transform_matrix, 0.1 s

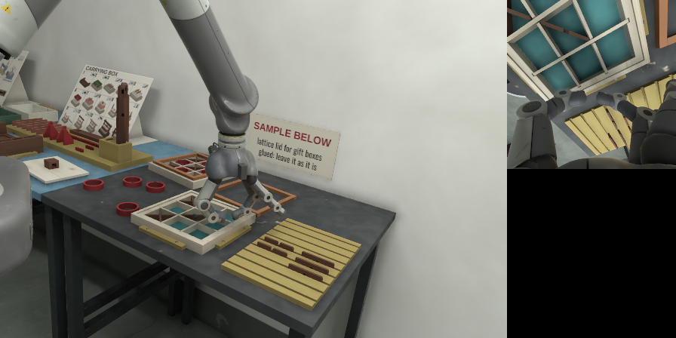R 558 110 51, 6 -1 -100, 100 -1 6, 15, tips 0 -20 158, 30 124 157, 0 18 160, -30 123 158. Camera 175 -613 447, 49 81 -31, 87 -48 11
matrix: 0.009 0.998 0.062 0.558 1.000 -0.009 -0.005 0.110 -0.004 0.062 -0.998 0.051; gripper: 0.015; thumb: 0.000 -0.020 0.158; index: 0.030 0.124 0.157; middle: 0.000 0.018 0.160; ring: -0.030 0.123 0.158

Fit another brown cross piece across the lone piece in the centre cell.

matrix: -0.121 0.990 0.074 0.579 0.993 0.121 0.005 0.058 -0.004 0.074 -0.997 0.051; thumb: 0.000 -0.021 0.158; ring: -0.030 0.125 0.157
